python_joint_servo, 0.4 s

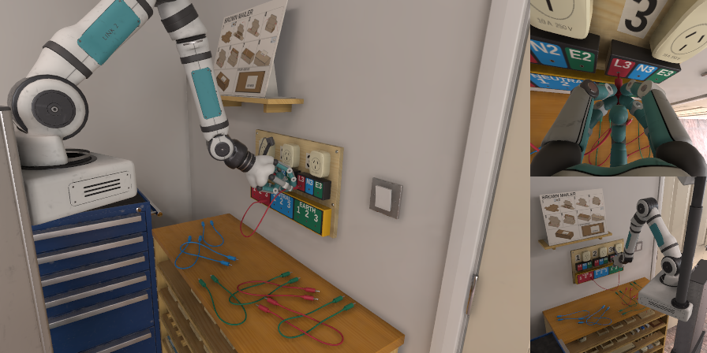R joints 16 35 129 -154 41 -66, 600 -227 297, 67 -49 -56, -74 -50 -45, 15, tips 0 -18 147, 17 -6 147, 7 4 142, 12 -17 94, -7 -5 142. Torso joints 942. Camera -250 -697 593, 81 53 -26, 55 -84 2
arm.servo_j([0.278, 0.610, 2.246, -2.695, 0.711, -1.146])
arm.gripper.move(0.015)
arm.move_thumb(0.000, -0.018, 0.147)
arm.move_index(0.017, -0.006, 0.147)
arm.move_middle(0.007, 0.004, 0.142)
arm.move_ring(0.012, -0.017, 0.094)
arm.move_little(-0.007, -0.005, 0.142)
torso.move(0.942)

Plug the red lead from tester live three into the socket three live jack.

arm.servo_j([0.280, 0.619, 2.219, -2.687, 0.694, -1.158])
arm.gripper.move(0.017)
arm.move_index(0.018, -0.006, 0.147)
arm.move_middle(-0.007, -0.007, 0.130)
arm.move_little(0.007, 0.004, 0.131)
